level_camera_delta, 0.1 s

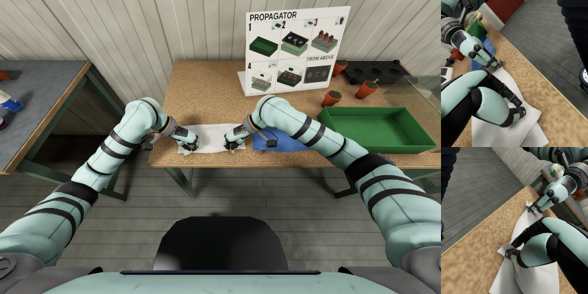R 47 482 269, 0 100 -3, -100 0 -2, 0, tips 14 42 102, 13 54 104, 6 38 53. L -110 482 263, 0 100 -3, -100 0 -2, 0, tips 13 -34 103, 14 -47 104, 5 -37 53. Base. Head 0 50. Camera 496, 0 87 49, 100 0 0

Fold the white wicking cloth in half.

R503500501t499492501i500499499m500499503 L497501500t501504500i500497500m500500503 B500500500
